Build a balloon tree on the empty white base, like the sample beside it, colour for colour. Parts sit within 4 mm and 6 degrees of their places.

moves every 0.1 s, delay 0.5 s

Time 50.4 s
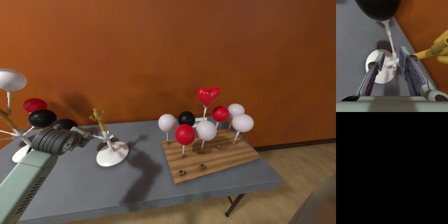C532 R402602352471559575553445564034e409607226

R544525509505517508500e513520492
R546525510505517508500e511518495
R546523510505517507500e509515498
R547521510505517506500e505509500
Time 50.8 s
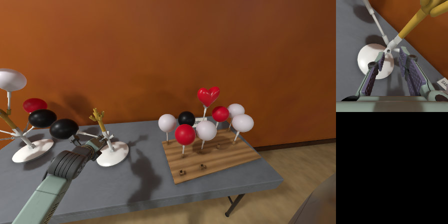C532 R418611353481547586573448544034e416621219

R548518509505518506500
R548516507505518507500
R548513505505517507500
R549510503505517507500e492491510
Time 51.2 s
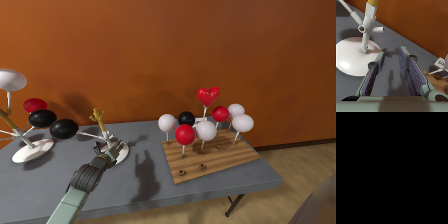C532 R437621357498538592587455521034e421629217

R550507501505518507500
R549505499505518507500
R548503498506518506500
R548501496506518507500
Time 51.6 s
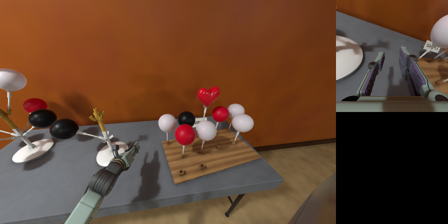C532 R458628360518532593593464495034e421631219

R547498494506517507500e485478524
R548495492506517507500
R547494490506517507500
R543493489506516507500
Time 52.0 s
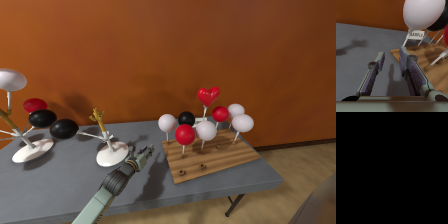C532 R479630360538528588592475468034e416626225

R537493490506514506500
R531493492505511504500
R525495494503508503500
R517497496502506502500
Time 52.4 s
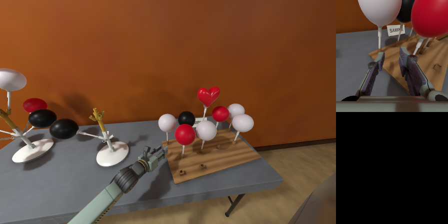C532 R499629357556525579583489445034e411617236

R509498498
hold
R500500500500500500500
hold
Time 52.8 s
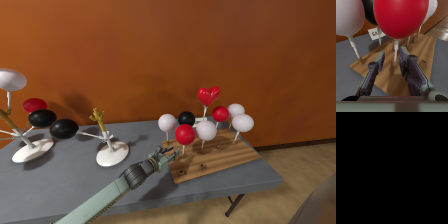C532 R512626354567525570573498432034e409612246

R500500500
hold
R502501503
R506502508e503506511
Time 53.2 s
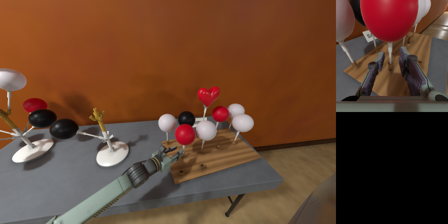C532 R515625354568524569571500429034e409611248

R509504514e506511517
R511505518e508514521
R513505519501500500490e510517522
R514505518e511517521
R513505515e511515519
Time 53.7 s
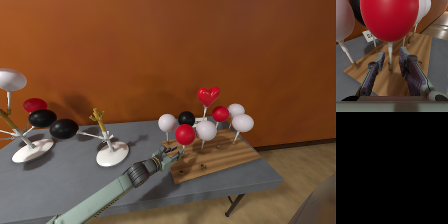C532 R516626355569524569571500429034e409612250

R511504511
R507503507
hold
hold
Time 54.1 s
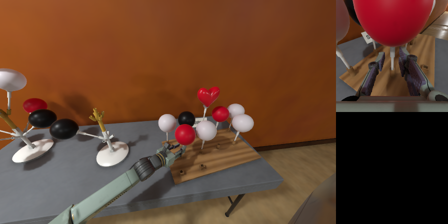C532 R521628363569524569571500429027e413618259

hold
R500500500500500500476
hold
hold
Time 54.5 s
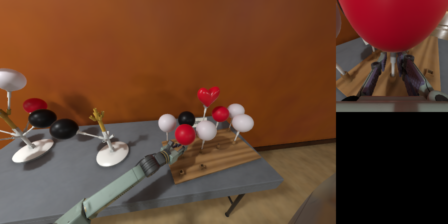C532 R524629366569524569571500429024e415621263

hold
hold
hold
hold
hold
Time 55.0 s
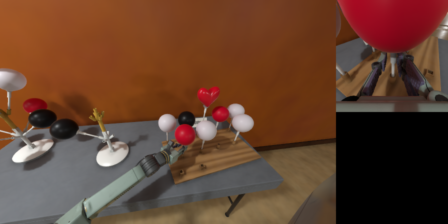C532 R525629366569524569571500429018e415622263

hold
hold
hold
hold
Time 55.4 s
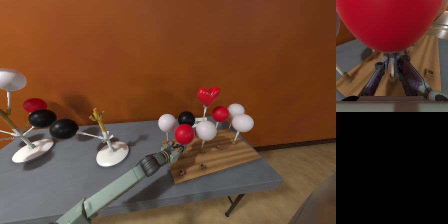C532 R525629366569524569570501429012e415621264

R500491500
R500481500
R500474499
R500472499
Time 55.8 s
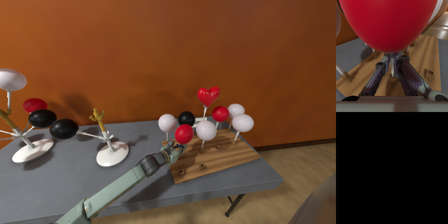C532 R524629366569524569571500429010e416622263

R499472499500500499500e494482506
R496472499500500498500
R487469497501501494500
R478465496502501489500
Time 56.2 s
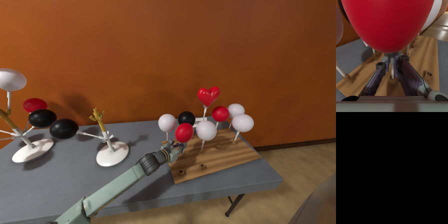C532 R524624366568524569571500429009e415619265

R472465496502501487500
R470467496502501486500
R471472497502500487500
R471474499502500487500e492434480
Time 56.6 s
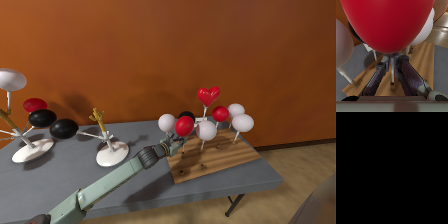C532 R523612366569523569571499429009e411610265

R469473500502499486500e498441483
R465470499503499484500e500457480
R459468500503497483500e501482478
R456468502503496482500e499499477
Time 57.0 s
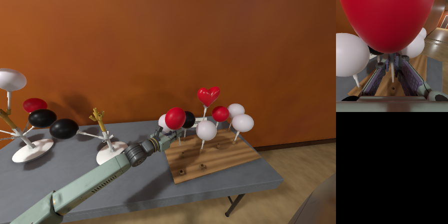C532 R511598364573508568569488428009e405590254

R456471503503494482500e498513478
R456474504503492482500
R455477505503489483500
R456481505503488485500
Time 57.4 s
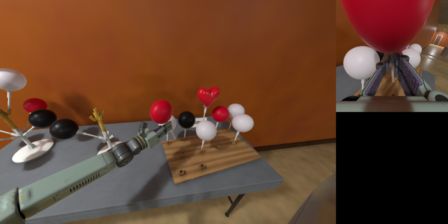C532 R497586363571490570566476429009e405571246

R459486504502487487500
R463489503502486489500
R470494502501486491500e506543489
R473497501501487492500
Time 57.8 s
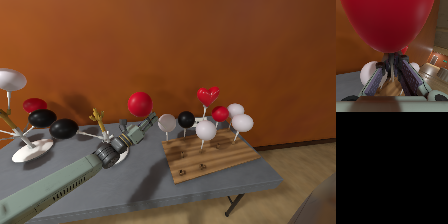C532 R479574364559471575565462434009e404579236

R475499500501487493500
R474501500500485494500
R473504499500483495500
R473506497500482495500
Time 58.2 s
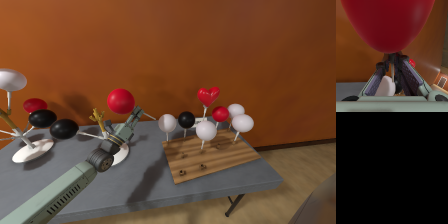C532 R462569366538459583569452445009e406597230

R474508496500482495500
R475510494499481496500
R476511492499480496500e498494504
R478512491499481496500e499500506
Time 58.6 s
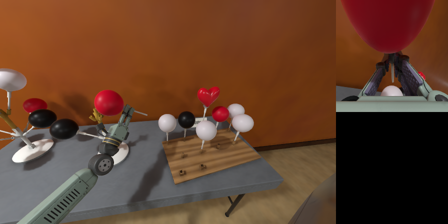C532 R451568366516456588573445460009e406597228

R479513490499481497500
R479515488499481498500
R479516486499480498500
R480516485499481498500
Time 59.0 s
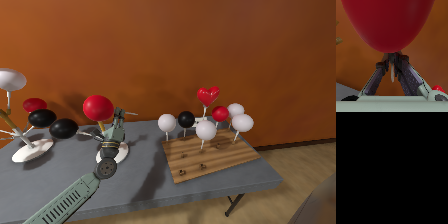C532 R440572363489456589578440480009e406595228

R481516484499481498500
R481517482499480498500
R481518481500481499500e504518510
R481519480500481499500
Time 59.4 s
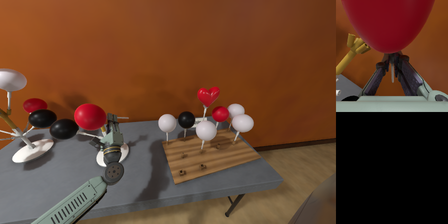C532 R431578358463459583578437503009e406600231

R481519478500481499500
R482519478500481499500
R484517479500483499500
R486516482500486499500e509522501
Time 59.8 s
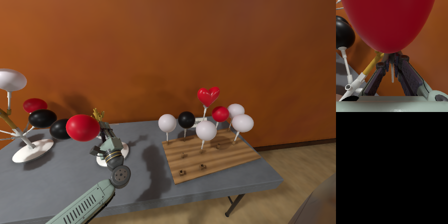C532 R423585351441462571572435525009e408607234

R489513487500489500500e510524498
R491511494500492500500e510522500
R494510502
R497508508
